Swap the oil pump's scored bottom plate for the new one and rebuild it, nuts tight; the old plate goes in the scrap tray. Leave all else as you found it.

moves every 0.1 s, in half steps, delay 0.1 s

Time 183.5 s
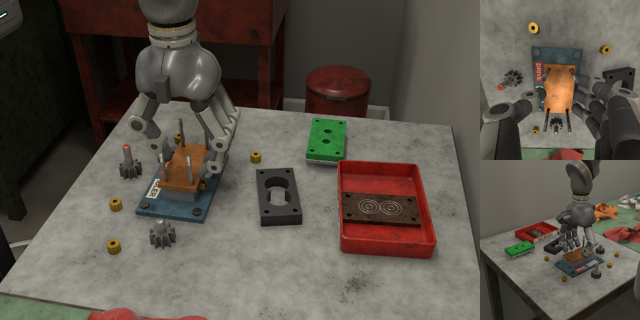C537 R481611408501600499598499479052t500461676i530537678m500537678r470536678e427459418

R498444500
R500440500
R504442499
R519450494500496502500
R540458487500492502500
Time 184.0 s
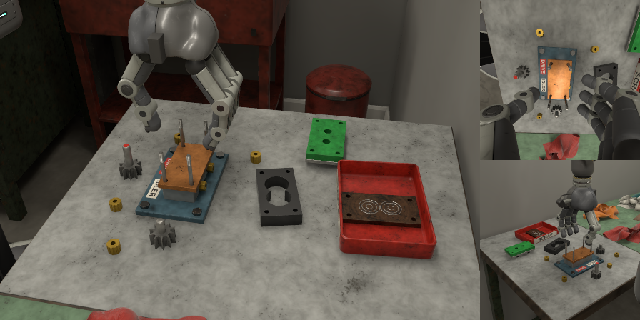C537 R481596408502600499598498479071t500452676i530546678m500546678r470546678e417452421

R573480477500484502500e532522476
R596504470500478502500
R604532468500478502500
R598552472500480500500
R575564477500484498500
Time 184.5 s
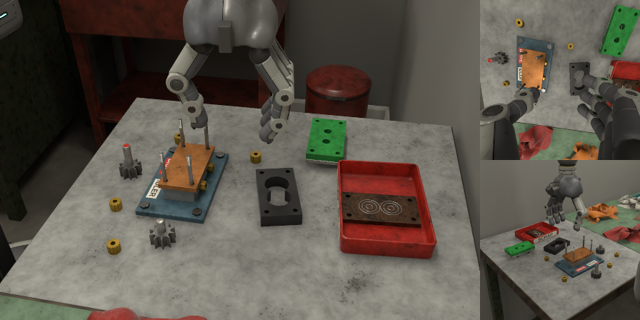C537 R502593402499600500600501494071t500452676i530546678m500546678r470546678e428461415

R550568485500488498500
R527558492
R512546497
R502526500
hold
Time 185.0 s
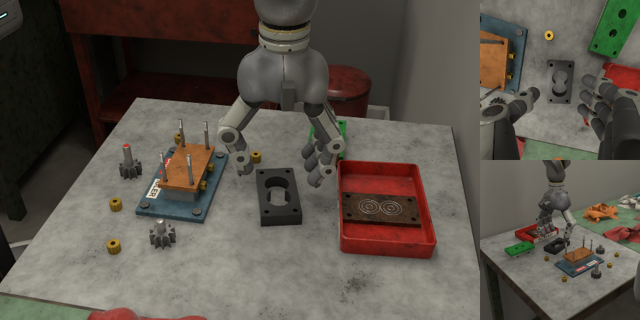C537 R515610398499600500600501503071t500452676i530546678m500546678r470546678e442475410

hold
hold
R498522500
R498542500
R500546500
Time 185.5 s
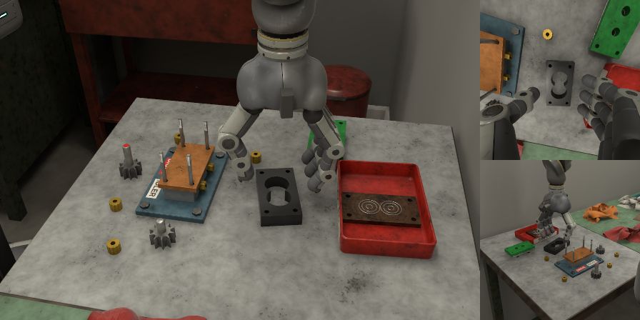C537 R514614398500600500600500503071t500452676i530546678m500546678r470546678e444478409

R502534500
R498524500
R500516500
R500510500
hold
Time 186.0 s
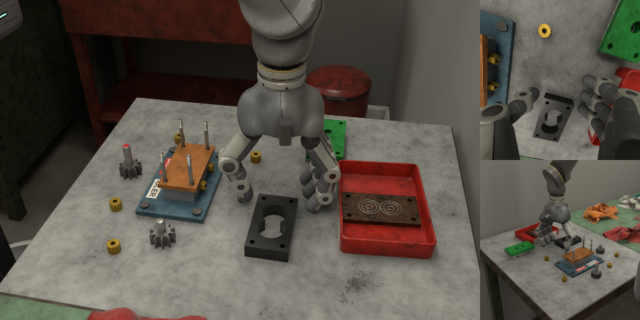C537 R514621398500600500600500503072t500451676i530546678m500546678r470546678e447481409

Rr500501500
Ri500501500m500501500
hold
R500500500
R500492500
